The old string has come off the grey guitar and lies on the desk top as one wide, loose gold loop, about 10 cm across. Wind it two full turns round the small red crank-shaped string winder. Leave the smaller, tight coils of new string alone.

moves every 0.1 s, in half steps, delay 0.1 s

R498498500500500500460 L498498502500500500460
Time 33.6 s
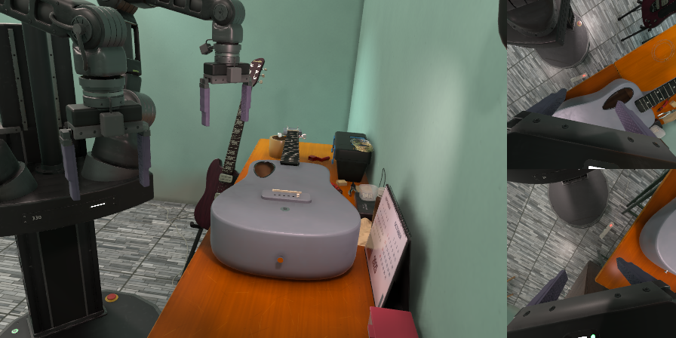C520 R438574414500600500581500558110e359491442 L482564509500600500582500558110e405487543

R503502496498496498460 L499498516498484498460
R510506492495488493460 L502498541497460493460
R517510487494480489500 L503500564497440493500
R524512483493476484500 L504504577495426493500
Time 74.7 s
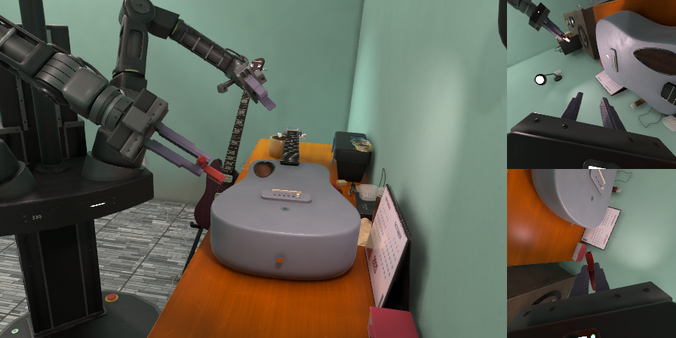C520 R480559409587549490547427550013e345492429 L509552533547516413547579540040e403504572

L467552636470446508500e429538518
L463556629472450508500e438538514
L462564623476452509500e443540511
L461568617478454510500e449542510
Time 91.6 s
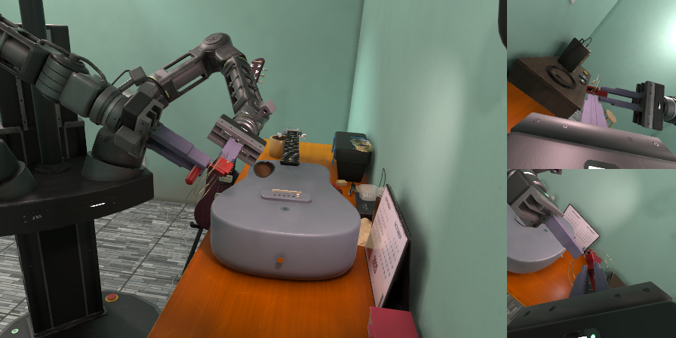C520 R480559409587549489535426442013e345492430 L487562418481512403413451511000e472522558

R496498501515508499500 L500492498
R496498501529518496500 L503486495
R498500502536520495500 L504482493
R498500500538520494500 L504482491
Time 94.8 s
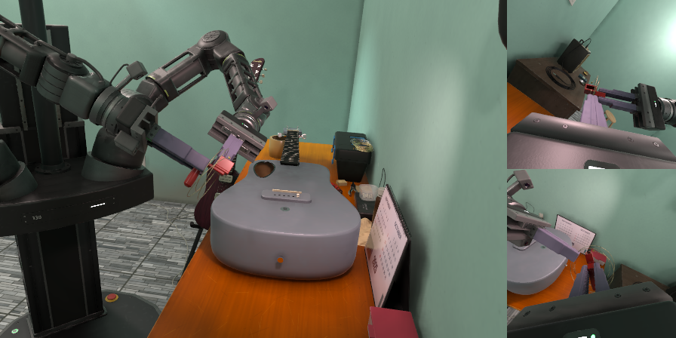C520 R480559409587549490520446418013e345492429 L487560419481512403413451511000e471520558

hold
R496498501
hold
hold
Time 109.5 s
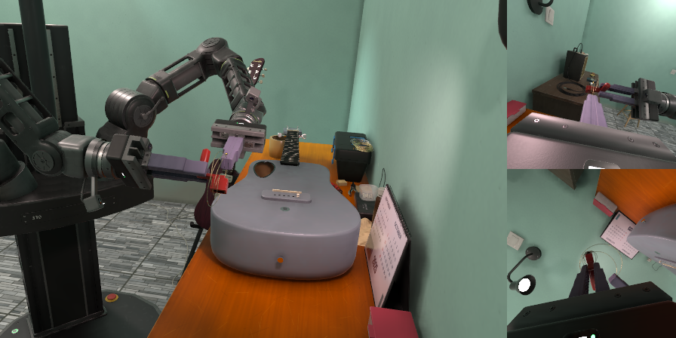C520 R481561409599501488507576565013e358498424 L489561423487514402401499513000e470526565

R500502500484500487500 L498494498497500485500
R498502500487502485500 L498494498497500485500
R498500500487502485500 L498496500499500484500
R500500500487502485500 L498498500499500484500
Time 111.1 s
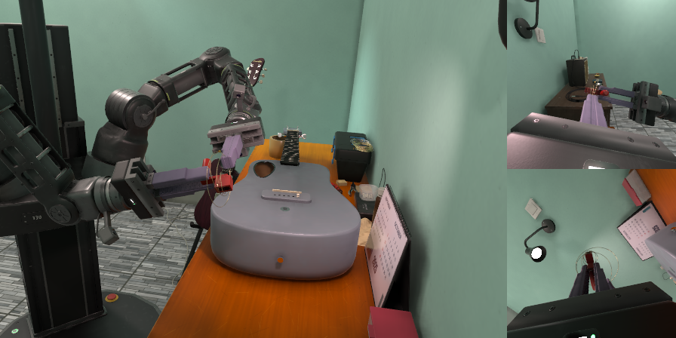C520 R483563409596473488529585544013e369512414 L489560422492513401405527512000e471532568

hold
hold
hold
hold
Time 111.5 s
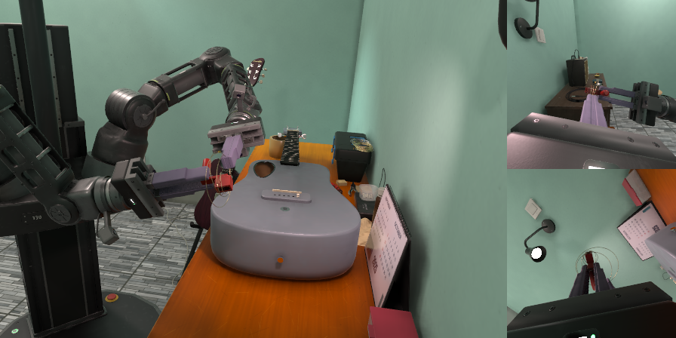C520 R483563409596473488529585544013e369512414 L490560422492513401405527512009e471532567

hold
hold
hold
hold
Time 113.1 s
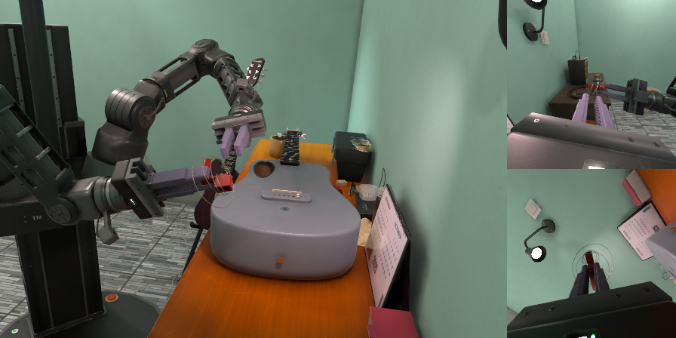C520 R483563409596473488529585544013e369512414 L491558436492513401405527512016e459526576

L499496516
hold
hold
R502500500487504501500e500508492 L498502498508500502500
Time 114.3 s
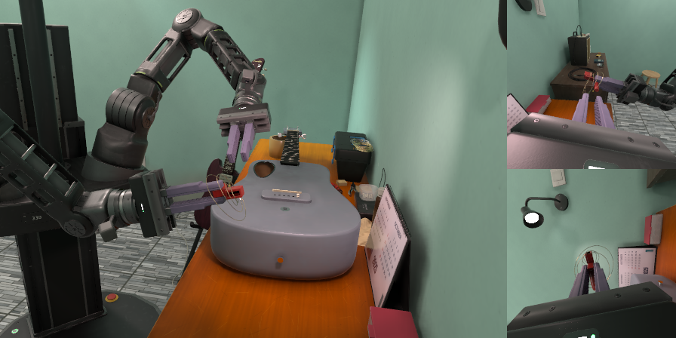C520 R489570407596474487521593469013e369527403 L494564437493541409403520516016e450502559

R513528488420522510500e504544480 L503512495522498501500
R513526486418522511500e512530492 L503512495524498503500
R513526488418524513500e513524497 L505512497524498503500
R511524488416524513500e513520499 L505512497522498503500
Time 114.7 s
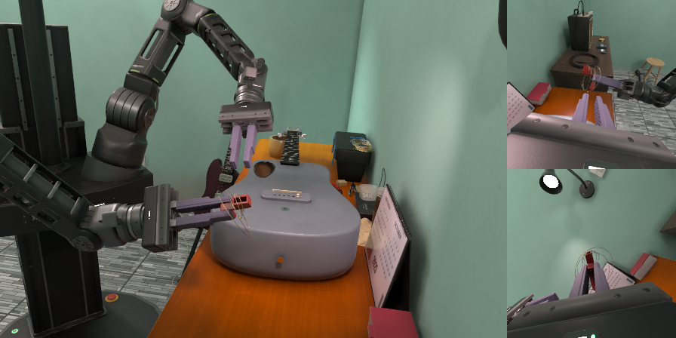C520 R493577405596474487505558418013e370534400 L495567435493557418403514518016e446494546

R510524484414524513500e514518501 L505512497522498501500
R508522483416522513500e516514503 L505510497522498501500
R508522483416522513500e514512503 L505510497522496503500
R508520483416522513500e513510505 L503512496522496503500
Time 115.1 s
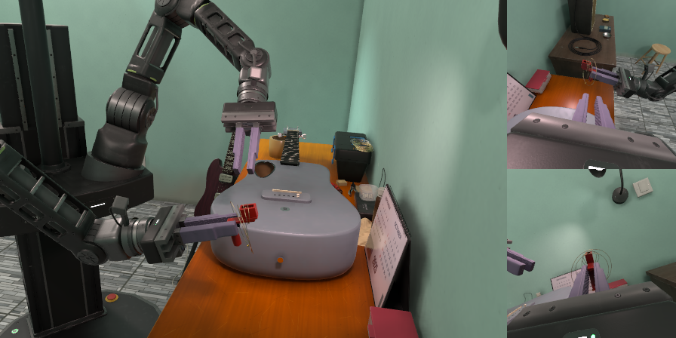C520 R495582401596475487485495401013e374538401 L497570434494570429402510518016e445490537

R507518485418522513500e511510504 L505512497522498501500
R505518485421522516500e514500509 L505510497524498501500
R505518487425520517500 L503508496524498503500
R506520489427518517500 L503510496522498503500
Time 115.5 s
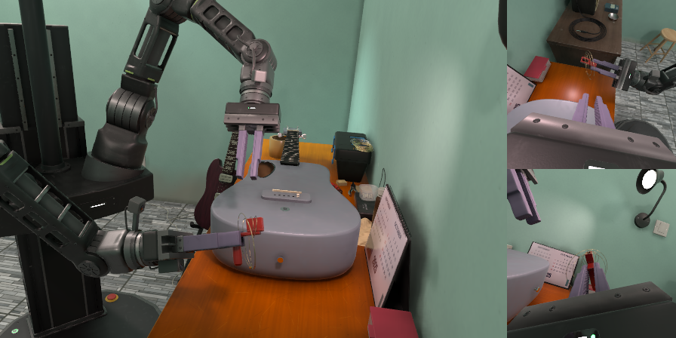C520 R497587397596477486475437427013e377538403 L498573433493581442402504517016e444488525

R506522491430516520500 L504510499520498500500
R506522493436514521500 L502508498516498501500
R505522495441510520500 L500504500510498502500e490500461
R507526495446508522500
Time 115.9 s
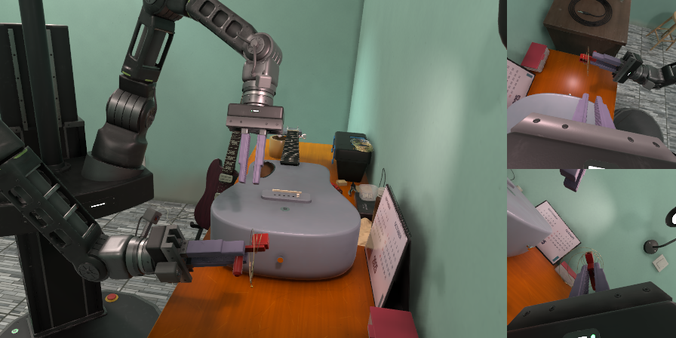C520 R499592395598484485481406471013e382535408 L499575433493589454401500516016e442488515

R507530495455508521500
R507534497472504519500 L498496502500500498500
R509538498488502516500
R509540498499502516500 L498498500
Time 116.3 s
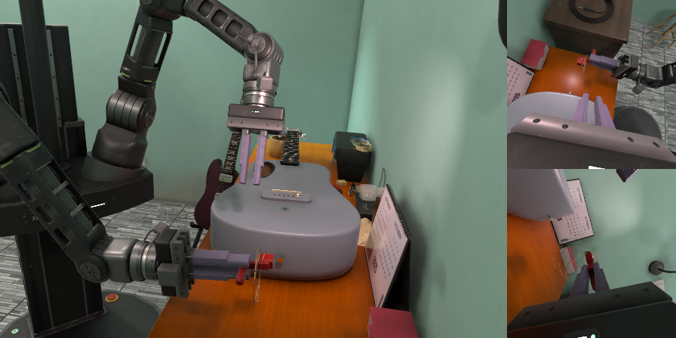C520 R501600394599495485495400500013e386535411 L499575433493589455401500516016e442488515

R506538499501502515500
R502528498502500511500
R502516498503500507500
R500506500
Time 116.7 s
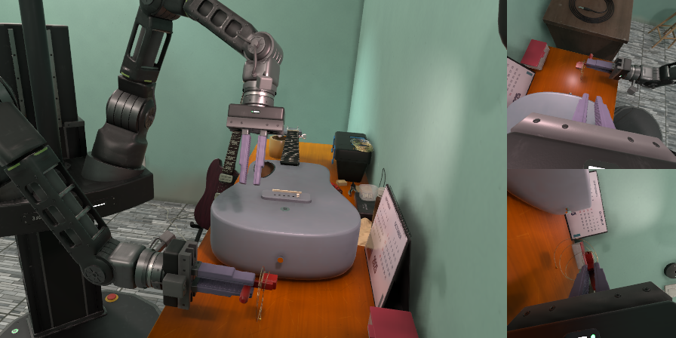C520 R503608394599504484504400499013e387536412 L500576433493589455401500516016e442488515

hold
hold
hold
hold
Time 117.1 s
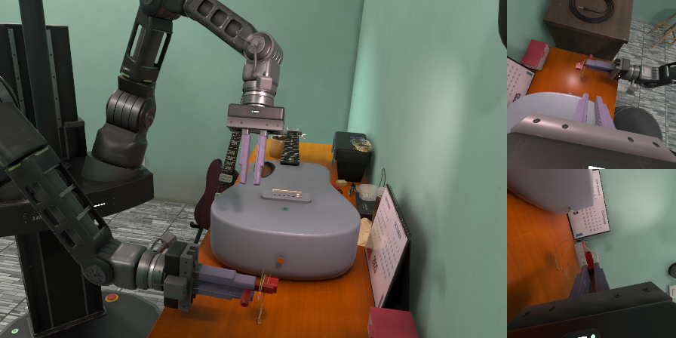C520 R503608394599505484505400499013e387536412 L500575433493589455401500516016e442488515

hold
hold
hold
R496506501
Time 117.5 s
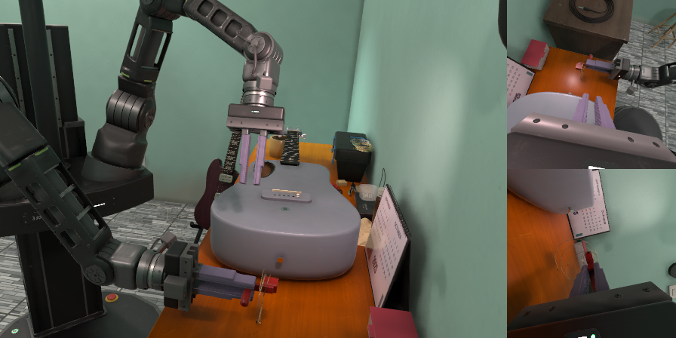C520 R503608394599505484505400499013e387536412 L500575433493589455401500516016e442488515

R493512503500500502500
R493514503
R494516507500500502500
R494514511501500504500
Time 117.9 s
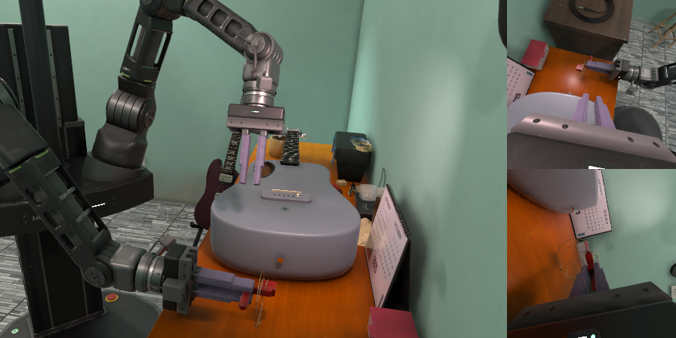C520 R502611394598506484506400499013e388537412 L500575433493589455401500516016e442488515

R495510515501500504500
R494508519501500504500
R495508523501500504500
R496506522501500504500
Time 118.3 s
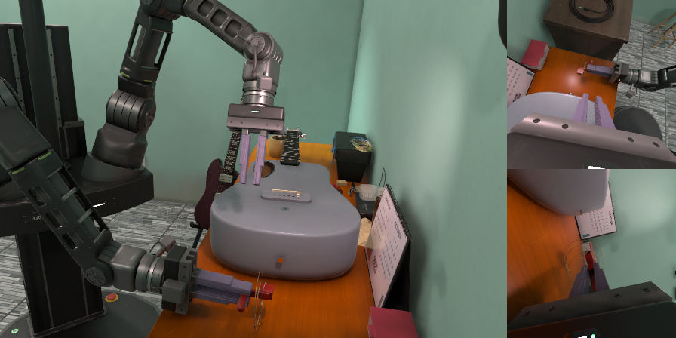C520 R501614398598510484510401498013e388536413 L500575433493589455401500516016e442488515

R496508520501500506500
R494508519501500506500
R494508519501500506500
R494508519500500508500
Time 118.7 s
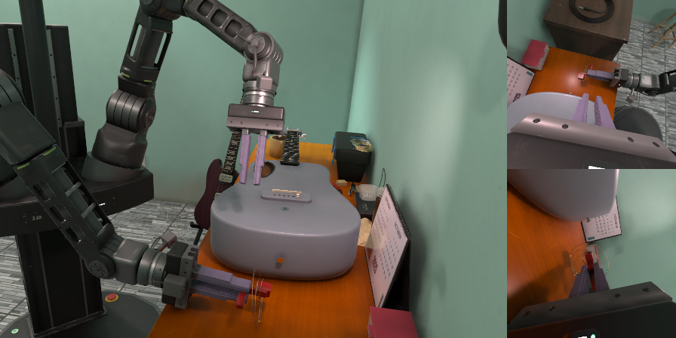C520 R501616402598515484514401498013e389534415 L500575433493589455401500516016e442488515

R492506517500500508500
R494504511501500506500
R496502507501500504500
R497500505
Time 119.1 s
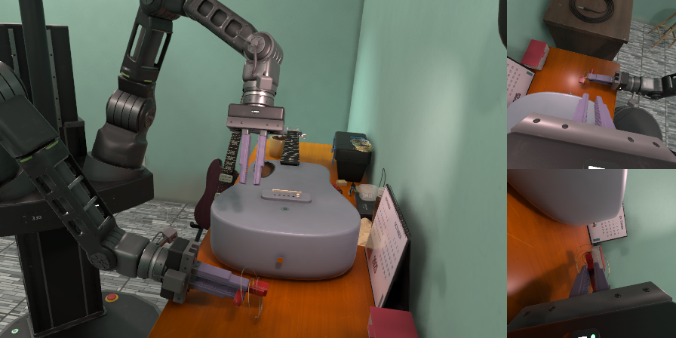C520 R500618405597520484520402497013e389532416 L500575433493589455401500516016e442488515

hold
hold
hold
hold
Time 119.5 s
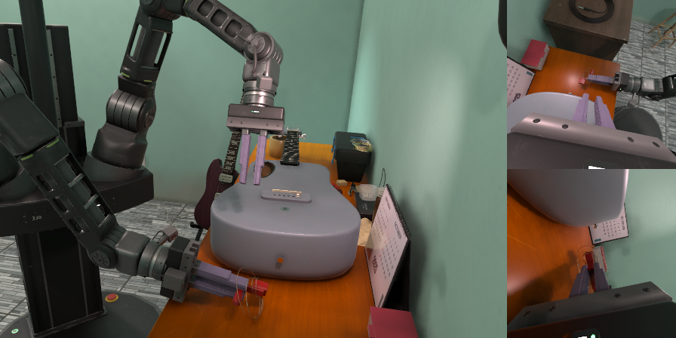C520 R500618406597521484520402497013e389532416 L500576433493589455401500516016e442488515

hold
hold
hold
R498500502502500502500
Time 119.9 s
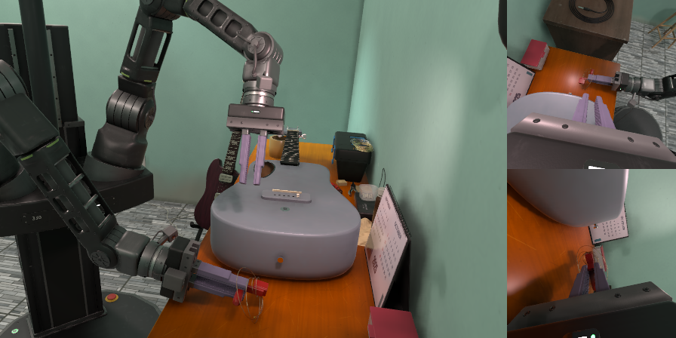C520 R500618406597521484520402497013e389532416 L500575433493589455401500516016e442488515

R495504503501500506500
R495504505500500508500
R495506505502500509500
R493506503502500511500
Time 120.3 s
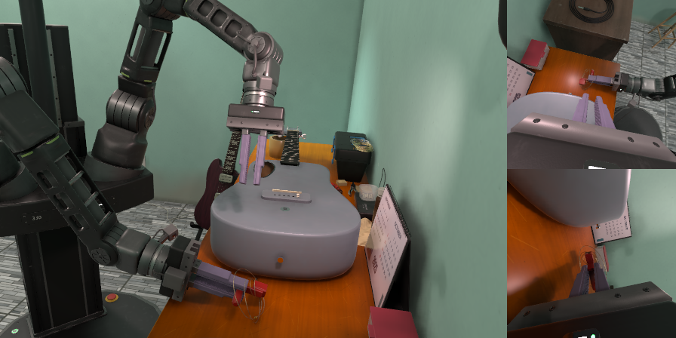C520 R499619407595525484525403496013e389530417 L500575433493589455401500516016e442488515

R493506503501500513500
R495506503501500513500
R497506504503500513500
R498508502503500513500
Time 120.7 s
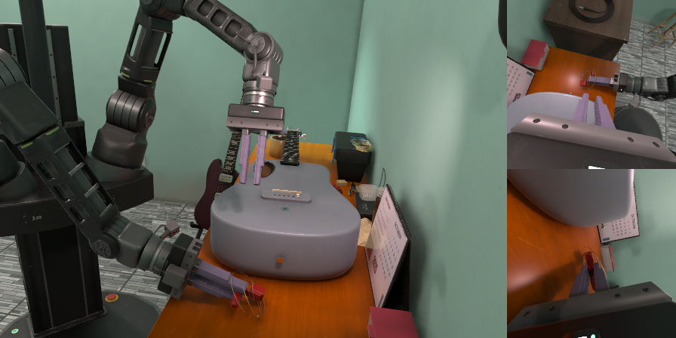C520 R499621407593534485534406495013e389527419 L500575433493589455401500516016e442488515

R498508502501500513500
R498504502502500511500
R498500500500500508500
R496500499
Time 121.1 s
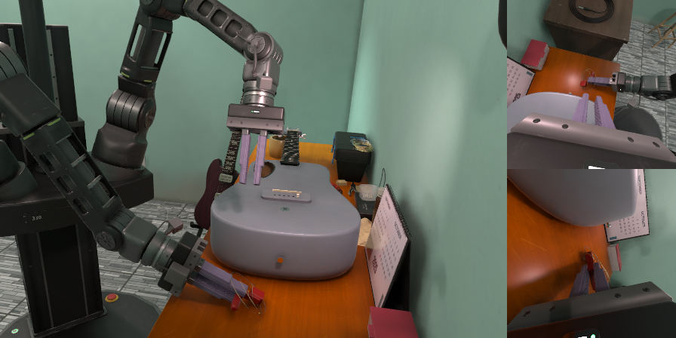C520 R499623407589543485542410493013e388525421 L500575433493589455401500516016e442488515

hold
hold
hold
R498498502500500500512
hold
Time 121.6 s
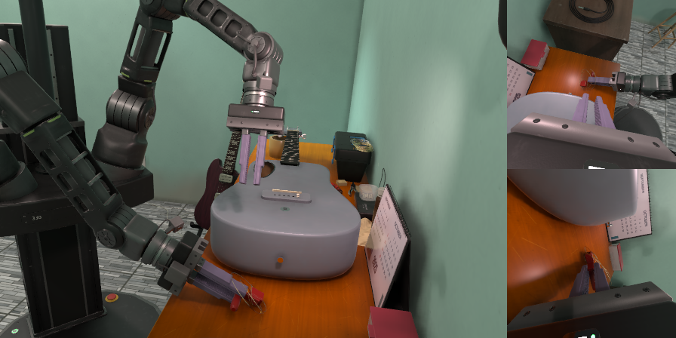C520 R498623407589543485543410493013e388525421 L500576433493589455401500516016e442488515

hold
hold
hold
R500498500
hold
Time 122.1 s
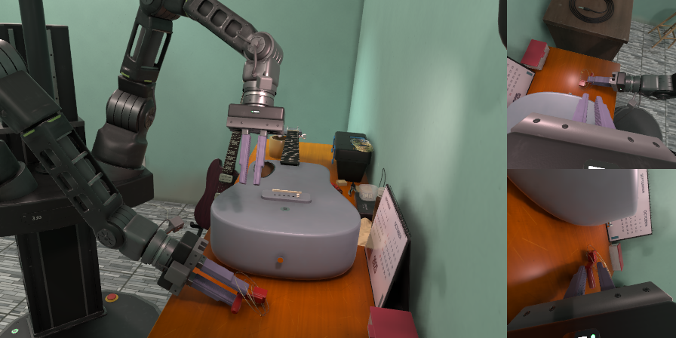C520 R498623407589544485543410493025e389525421 L500576433493589455401500516016e442488515

hold
R496498501502500500500
R494498501502500502500
R489500502501500506500
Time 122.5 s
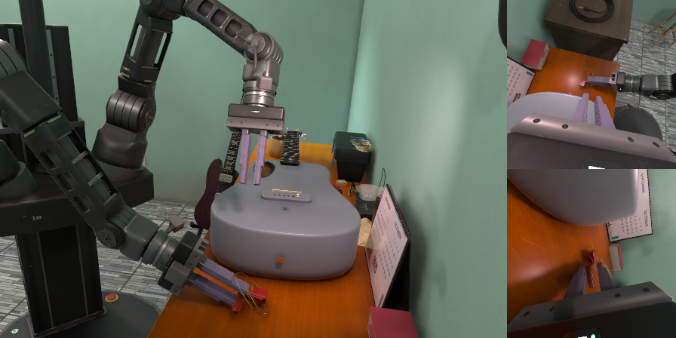C520 R498623407589544486544410493025e388524421 L500575433493589455401500516016e442488515

R483500503502500511500
R477500503501500513500e496476518
R470500506501500513500e499472526
R466500507502500511500e497472526
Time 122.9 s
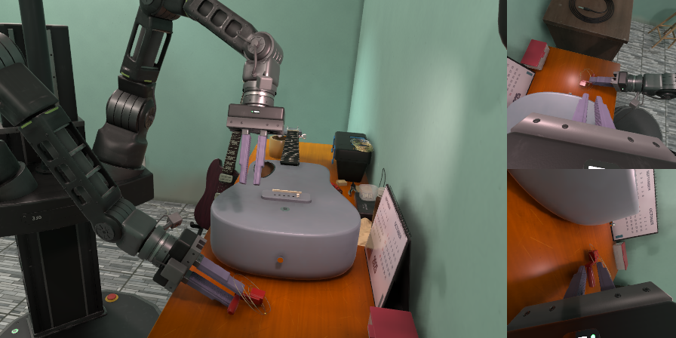C520 R494624408585551486551414492025e387519424 L500575433493589455401500516016e442488515

R462498506500500508500e495474523
R462494504501500504500e494474521
R462492504e492476517
R468490506e488480508
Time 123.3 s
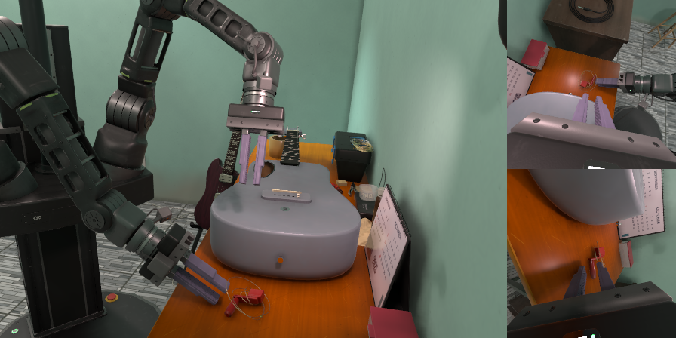C520 R487623409582556487555417491025e386513429 L500575433493589455401500516016e442488514

R474490505e487486501
R483490503e490490500
Re496496501
hold
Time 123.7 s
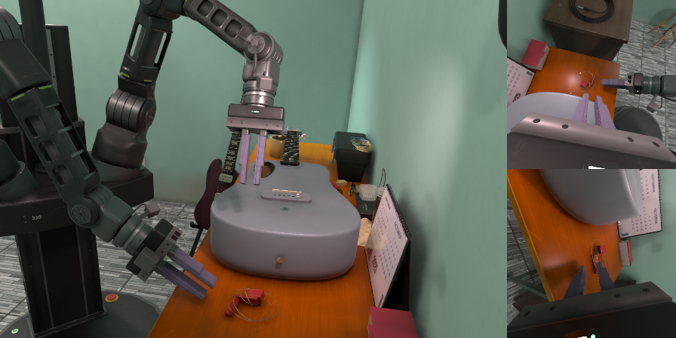C520 R482621410582556487555417491025e384511430 L499576433493589455401500516016e442488514

hold
hold
R483478503
R466456505
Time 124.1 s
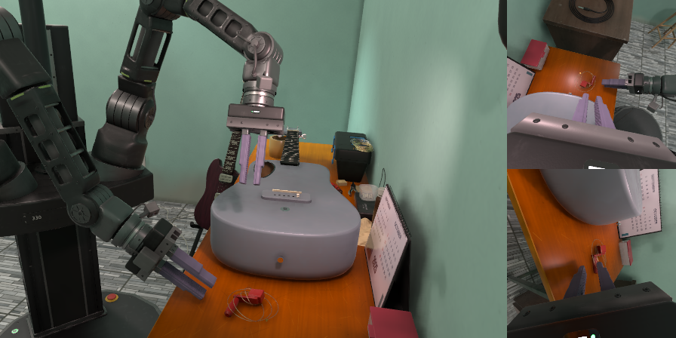C520 R482621410582556487555417491025e382509430 L500576433493589455401500516016e442488515

R453442509
R449436510e443446521
R447434509e436448523
R449436508e427454517
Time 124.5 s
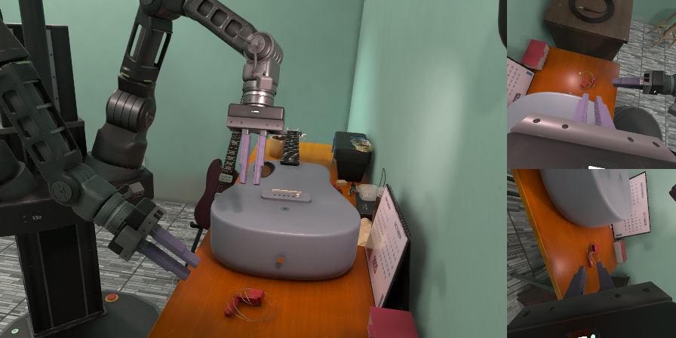C520 R472608412582556487555417491025e369498434 L499575433493589455401500516016e442488514

R458448507e436466511
R471462504e452478506
R485478503
hold
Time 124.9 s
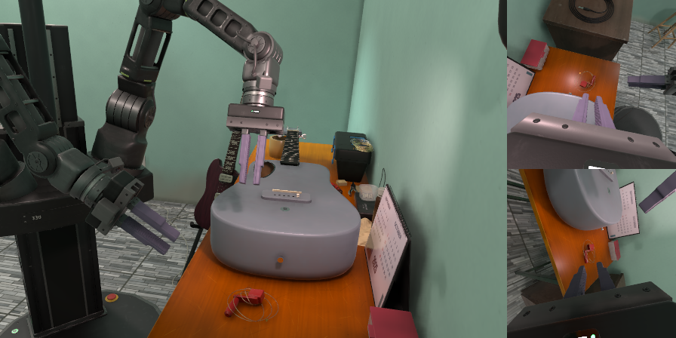C520 R464598413582556487555417491025e358492436 L499575433493589455401500516016e442488514

hold
hold
hold
hold
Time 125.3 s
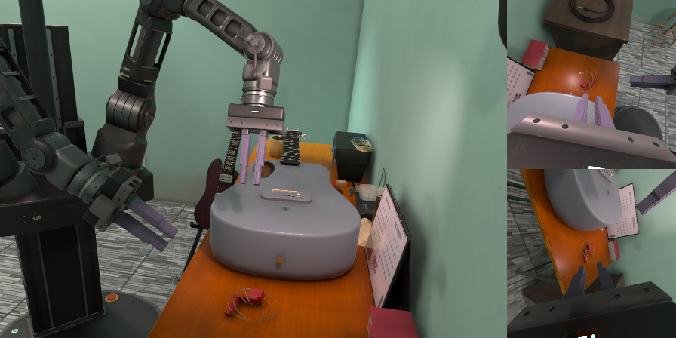C520 R463598413582556487555417491025e358492436 L499575433493589455401500516016e442488514

hold
hold
hold
hold
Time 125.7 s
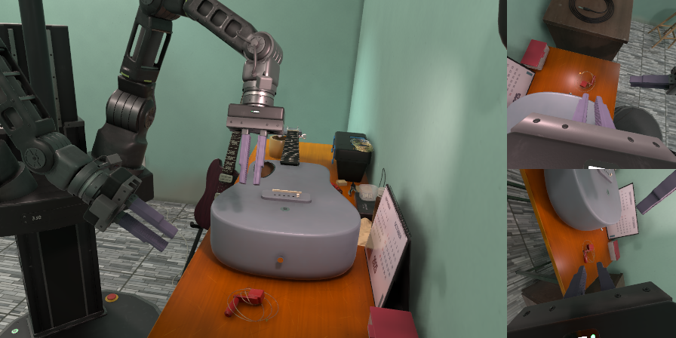C520 R463598413582556487555417491025e358492436 L499575433493589455401500516016e442488514

done
